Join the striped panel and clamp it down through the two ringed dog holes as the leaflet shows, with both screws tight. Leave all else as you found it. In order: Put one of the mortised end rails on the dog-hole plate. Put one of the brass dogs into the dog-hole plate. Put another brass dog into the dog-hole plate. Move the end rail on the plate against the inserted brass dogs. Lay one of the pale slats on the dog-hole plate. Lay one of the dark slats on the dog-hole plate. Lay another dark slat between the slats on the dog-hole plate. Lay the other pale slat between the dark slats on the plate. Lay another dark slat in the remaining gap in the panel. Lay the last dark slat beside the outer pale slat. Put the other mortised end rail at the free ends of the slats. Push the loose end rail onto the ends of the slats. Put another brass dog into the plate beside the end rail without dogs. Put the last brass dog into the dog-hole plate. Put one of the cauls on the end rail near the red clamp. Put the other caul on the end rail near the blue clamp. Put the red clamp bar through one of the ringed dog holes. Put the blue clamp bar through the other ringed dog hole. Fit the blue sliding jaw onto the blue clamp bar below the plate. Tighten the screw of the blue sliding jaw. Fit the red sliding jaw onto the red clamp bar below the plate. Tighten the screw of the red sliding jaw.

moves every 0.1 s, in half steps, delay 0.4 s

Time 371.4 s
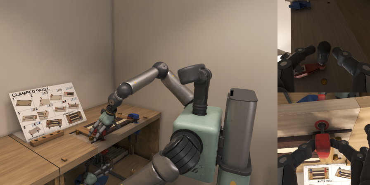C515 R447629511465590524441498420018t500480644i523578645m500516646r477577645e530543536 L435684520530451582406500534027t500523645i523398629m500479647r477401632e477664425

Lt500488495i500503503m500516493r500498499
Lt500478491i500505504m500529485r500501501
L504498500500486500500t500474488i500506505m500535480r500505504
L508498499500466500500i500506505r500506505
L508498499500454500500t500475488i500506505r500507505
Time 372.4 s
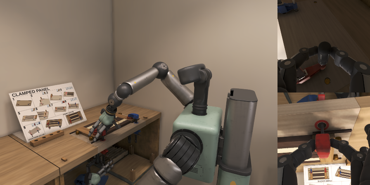C515 R447629511465590524441498420018t500480644i523578645m500516646r477577645e530543536 L435684520508451587400500509016t500519644i523406636m500485645r477408638e482670412

L510498507502416500500i500507504r500502501
L507498509502416500500i500507503r500501500
L507498509500416500500r500503501
L507498509500432500500
L506498504500462500500m500533482r500504502
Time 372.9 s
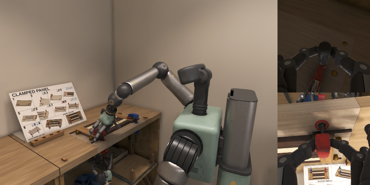C515 R447629511465590524441498420018t500480644i523578645m500516646r477577645e530543536 L437684521444450566424499435016t500519644i523418643m500485645r477417643e509686411

hold
Lt500472486m500531484r500503501
hold
Rt500515494m500477490 Lt500483493m500520492r500501500
R502504498t500503499m500496499 L504500498t500497499m500504499r500498500
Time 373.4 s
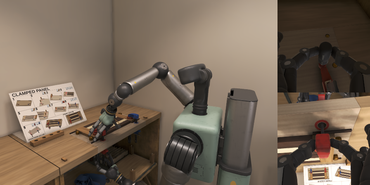C515 R447629511465590524441498420018t500480644i523578645m500516646r477577645e530543536 L437683522420450534461500408016t500520645i523423645m500486644r477420644e525686435

Rt500499500m500500501 L506500498t500501500m500500501
Rm500501500 Lm500499500r500499500
Rt500499500 Lt500500499
Rm500500499 Lt500500499m500500499
Rt500496500m500503500 L500498498500512500500t500503500i500498499m500497500r500498499
R502496498t500491500i500511494m500511500r500511494 L498496494500542500500t500504500m500496500
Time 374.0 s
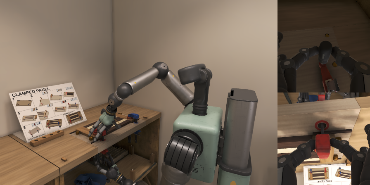C515 R447629511465590524441498419022t500478644i523578645m500518647r477577645e530543536 L438684521420450533462499408020t500522646i523423645m500484645r477420645e525686435

R507494492t500489501i500514492m500514500r500516491 L497496490500566500500m500497500
R523486480t500493500i500514492m500510500r500518489 L495498490500578500500i500495498m500498500r500496497
R544478471t500497500i500513491m500504500r500515490 L495498492498582502500t500500499i500486493m500498501r500488493
R554474468i500511491r500510493e524476494 L494498494498582502500t500499500i500484491m500497502r500484490
R550476469i500509493r500506495e523478490 L490498495500582502500t500499500i500485490r500486490
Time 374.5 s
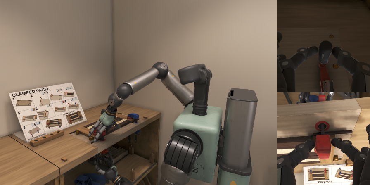C515 R447629511465590524441498419034t500472644i523583643m500524646r477582643e530543536 L437684521428450549444500417026t500525645i523421644m500481645r477419644e521687426

R529486482 L490498495500582500500i500489492m500498501r500490492
Rr500502498 L488498497498580500500i500493494r500493494
Rr500503497 L490500499498566500500i500496496m500499500
L492498499498554502500i500498498
L496496502500548502500m500499500
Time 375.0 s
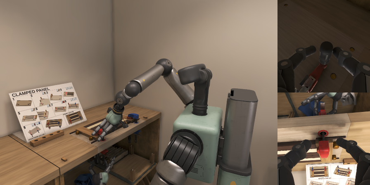C515 R458624502464590524441499419045t500468645i523602629m500531646r477600631e535537534 L436684520488450586401500486030t500525645i523402633m500478647r477402633e491676404

L498492502500532500500i500499499
hold
hold
hold
R526490496t500498500m500501500 L504498498t500499500m500501500
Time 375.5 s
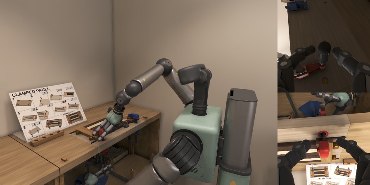C515 R458624503465590524441499419045t500468645i523602629m500531646r477600631e535537534 L435684520529450582406500534031t500525645i523398629m500477647r477398630e477664424

R553482492t500495500m500505500 L504498496t500495500m500505500
R573474487t500492500m500508500 Lt500492500m500508500
R583474484t500491500m500509500 Lt500490500
R573476487e536478508 Lt500494498i500501501m500508497r500501501
R555482492 Lt500486494i500503503m500519491r500506505
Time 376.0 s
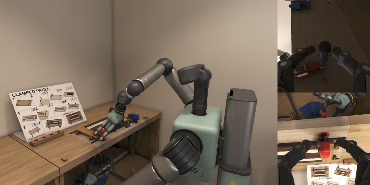C515 R463622501465590524441498419048t500466645i523602629m500532646r477600631e538536536 L435684519530450582406500534029t500524645i523398629m500478647r477398630e477664424

R530490494 Lt500478488i500505505m500531482
L504498500500496500500t500476487i500506505m500532481r500506505
R502500500 L506500500500480500500t500474487i500506505m500533481r500506505
L508500499500462502500t500474488i500506505r500507505
L510498499500452500500i500507505r500507505
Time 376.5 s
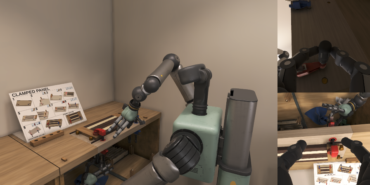C515 R479617498464590524441498419064t500458645i523602629m500540646r477600631e546531538 L435684519530451582406500534017t500520645i523399630m500485645r477401632e477664424

L512498501500442500500i500507505m500532482
L512498503500434500500m500532483r500505503
L512498503500430500500i500504503e586552476
L510498503500438500500
L506498502500464500500i500501500r500503502
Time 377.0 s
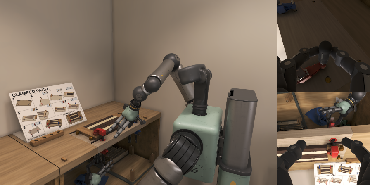C515 R479617498465590524441498419065t500458645i523602629m500540646r477600631e546531538 L436684519500451587400500500016t500520644i523410639m500487644r477411640e487673406

hold
Li500498499m500530484r500503501
Lr500501500
hold
Lt500473487r500503501
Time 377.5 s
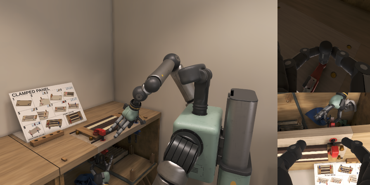C515 R480617498465590524441498419065t500458645i523602629m500540646r477600631e546531538 L437684520466451580408500461015t500520645i523414642m500487644r477415642e501681403

hold
Le490496505
Lm500530485r500503501e482492505
L504498502500480502500
L506498504500452502500
L508498507500436500500
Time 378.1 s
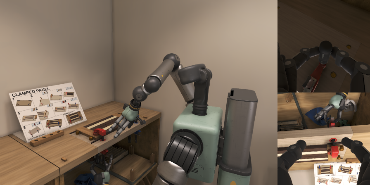C515 R479617498465590524441498419065t500458645i523602629m500540646r477600631e546531538 L437684520466451580408500461015t500520645i523413641m500487644r477419644e501682403

L507498509500432500500
L505498508500428500500
L505498508500428500500
L504500506500448500500
L504500504500476500500
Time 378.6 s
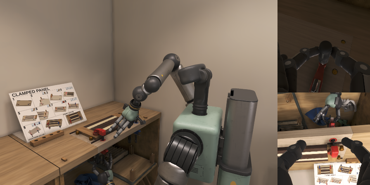C515 R479617498465590524441498419065t500458645i523602629m500540646r477600631e546531538 L437684520441450564427499432015t500520645i523413641m500487644r477422645e512686414

hold
Lt500472486m500529485
Lt500473487m500528486
L502500498t500486495i500499500m500514495
Lt500501500m500501500
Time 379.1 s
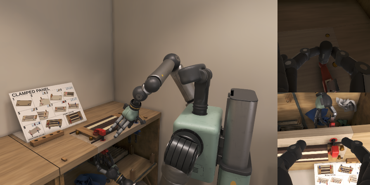C515 R480617498465590524441498419065t500458645i523602629m500540646r477600631e546531538 L438684521420450534461499408015t500520645i523413641m500487644r477422645e524686435

L502500496m500499500
hold
L500498498t500500499
Lt500501500m500500499
L498496496500520500500t500504500m500497500
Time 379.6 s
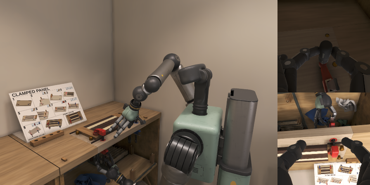C515 R480617498465590524441498419065t500458645i523602629m500540646r477600631e546531538 L438684521420450534462499408019t500522646i523413641m500486645r477422645e524686435

L497496492500552500500t500504500
L497498490500572500500i500500501
L497498490500580502500t500501500i500497498m500497501r500493497
L494498494500582502500i500494496m500497501r500489495
L492498495498582500500t500499500i500491493m500497501r500484491
L492498495498584500500i500493495m500497501r500487491
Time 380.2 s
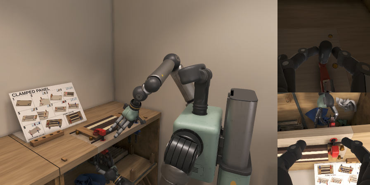C515 R480617499465590524441498419065t500458645i523602629m500540646r477600631e546531538 L437684521427450547446499416024t500525645i523412640m500483645r477422645e519687423

L490498495500584502500m500497501r500488491
L492500497500576500500i500496497r500491493
L494498500498562500500i500496496
L496496502498554502500i500496496r500496497
R504498500 L496496500500544502500i500496497
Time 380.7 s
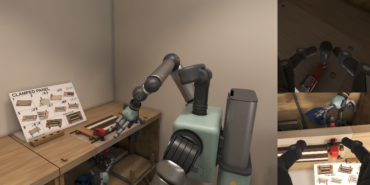C515 R479617498465590524441498419065t500458645i523602629m500540646r477600631e546531538 L436684519486450585401500483029t500525645i523405636m500479646r477406636e490675405

L498494500500524500500i500497497
hold
Li500496497
Li500497497
Lt500497500i500493494m500502500
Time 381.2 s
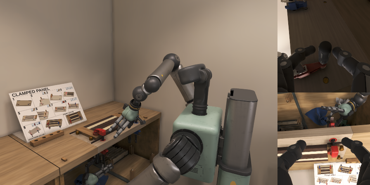C515 R479617498465590524441498419065t500458645i523602629m500540646r477600631e546531538 L435684519528450582405500532030t500525645i523404635m500477646r477397629e478665422

L502500500t500493500m500505500
Lt500490500m500509500
L502496500t500494500m500505500
Lt500500499i500499499m500505500
Lt500496498m500503499
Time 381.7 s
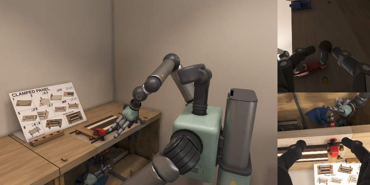C515 R479617498465590524441498419065t500458645i523602629m500540646r477600631e546531538 L435684519530450581406500535030t500525645i523403634m500477646r477397629e477664424

Lt500485495i500502501m500518493r500502502
L504496500t500476490i500504503m500530484r500505505
L504496502500494500500t500471486i500506505m500536478r500508506
L508498501500476500500i500506504m500535479r500507506
L510498499500460500500t500473487i500504503r500506505
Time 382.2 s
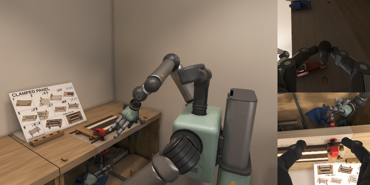C515 R479617498465590524441498419065t500458645i523602629m500540646r477600631e546531538 L435684519530450581406500534020t500521645i523398630m500484647r477397629e477664424

L512496501500450500500i500503502r500507505
L512496503500440502500m500534481
L512496503500432502500e577552453
L512496503502430500500i500499499m500532483r500504502
L508496503500444500500r500504503
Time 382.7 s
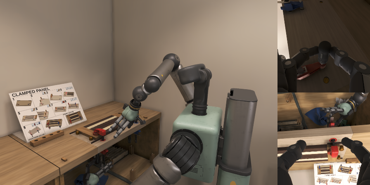C515 R479617498465590524441498419065t500458645i523602629m500540646r477600631e546531538 L435684519516450585402500519015t500519645i523410639m500486645r477405636e481669413

L504496502500468502500m500531484r500505503
hold
Lt500471485r500499499
Lt500470485r500500499
L502496502500484502500
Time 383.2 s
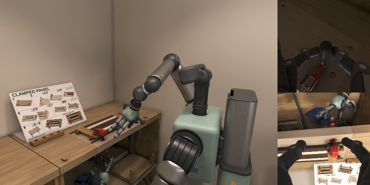C515 R480617498465590524441498419065t500458645i523602629m500540646r477600631e546531538 L437684520467451581407500462015t500520646i523415642m500487644r477413641e501681403

L506496504500458502500r500503502
L508496507500438500500t500471485r500505502
L507496509500430500500
L505496508500428500500
L503498508500430500500
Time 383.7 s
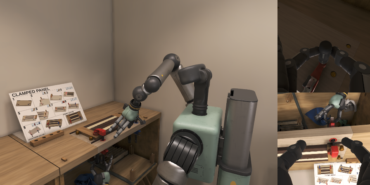C515 R479617498465590524441498419065t500458645i523602629m500540646r477600631e546531538 L437684520463450579410499457015t500520646i523415643m500487644r477417642e502682403

L501498508500442500500t500471485m500530486r500501501
L498498506500468500500e519486575
hold
hold
hold
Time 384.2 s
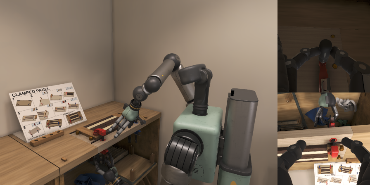C515 R480617498465590524441498419065t500458645i523602629m500540646r477600631e546531538 L438684521423450539455499411013t500519645i523416643m500488643r477422645e526687432

L494498502t500484493i500498499m500517493
L494500502t500499500i500499500m500502500
Lt500501500m500499500
Lt500501500
Lt500501500i500501500
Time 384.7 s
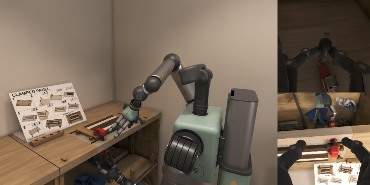C515 R480617498465590524441498419065t500458645i523602629m500540646r477600631e546531538 L439684521420450533462499407012t500518645i523416643m500488644r477422645e526687434

L496498500500506500500i500501501m500499500
L494496496500532500500t500504500i500498499m500496501r500495498
L495496492500562500500t500505500i500489493m500492502r500486492
L495498490500578500500t500505499m500490502r500483489
L495500492498582500500t500502499i500487490m500493501r500484489
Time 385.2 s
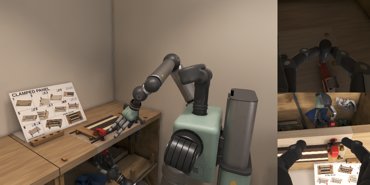C515 R479617498465590524441498419065t500458645i523602629m500540646r477600631e546531538 L438684521421450534461499408018t500521645i523416643m500486644r477422646e525687434

L494500494498584502500i500492493m500497501r500488491
L494500496498584502500i500493494
L492502495498584500500i500494494m500501500r500495496
L490502495498582500500i500493494m500501500
L490500495498570500500i500496496
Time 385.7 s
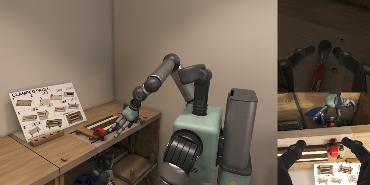C515 R479617498465590524441498419065t500458645i523602629m500540646r477600631e546531538 L437683520459450576412499452032t500526645i523403634m500476646r477403633e503683405

L492498497498558500500i500496496
L496498500498550500500i500499498
L496496500498538500500i500499499
hold
hold
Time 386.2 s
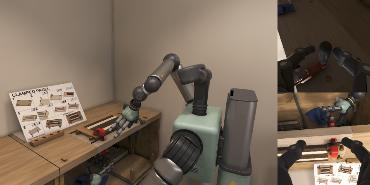C515 R479617498465590524441498419065t500458645i523602629m500540646r477600631e546531538 L435684519516450585402500518031t500525644i523399630m500477647r477398629e482670413

hold
hold
hold
Lt500499500m500502500
L502496502t500496500m500505500
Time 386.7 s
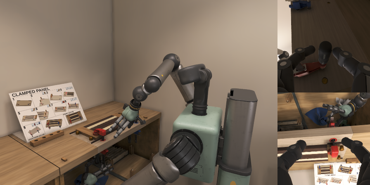C515 R480617498465590524441498419065t500458645i523602629m500540646r477600631e546531538 L435684519530451582406500534031t500525644i523397629m500477647r477398629e477664423

Lt500492500m500508500
L502496500500502500500t500490500m500505500
Lt500494501m500505500
Lt500501500m500501500
Lt500492496i500502502m500515494r500502502
L504498502500496502500t500482491i500505504m500529485r500506505
